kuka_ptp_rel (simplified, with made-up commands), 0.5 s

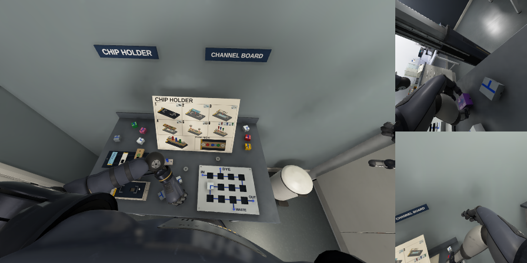R joints -2 25 63 133 83 -88 38, 377 -392 411, 51 72 -47, 86 -47 22, 96, tips 15 -12 123, 21 106 124, 4 106 125, -13 107 122, -28 104 102. L joints 1 45 -44 118 74 -77 -119, 226 117 22, 17 -35 -92, 90 44 0, 17, tips 16 -24 125, 15 -68 126, 6 -44 74, -10 -40 66, -21 -39 59. Torso joints 846. Base. Head 12 54. Camera 121 15 697, 57 12 -81, 21 -98 0

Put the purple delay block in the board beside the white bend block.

R: PTP_REL {A1 0.01, A2 0.01, A3 -0.02, A4 -0.06, A5 -0.01, A6 0.01, A7 -0.03}
L: PTP_REL {A1 2.14, A2 0.21, A3 0.33, A4 4.08, A5 0.94, A6 -2.84, A7 4.45}
L: GRIP(0.0)
L: SET_thumb({thumb_x 1.0, thumb_y -19.1, thumb_z -5.8})
L: SET_index({index_x 2.8, index_y 18.3, index_z -6.8})
L: SET_middle({middle_x 0.0, middle_y 0.0, middle_z -2.6})
L: SET_ring({ring_x 0.1, ring_y 0.0, ring_z -2.4})
L: SET_little({little_x 0.0, little_y 0.0, little_z -1.7})
